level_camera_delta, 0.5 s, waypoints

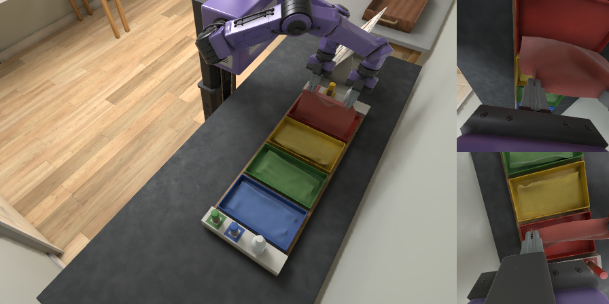R 452 784 749, -21 94 -27, -81 -1 59, 2. L 323 784 842, -19 94 -28, 81 -1 -59, 2. Base. Camera 1800, -2 83 56, 100 3 0

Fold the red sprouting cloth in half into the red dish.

R508512510500499500498 L507512511500500500498 B499500500
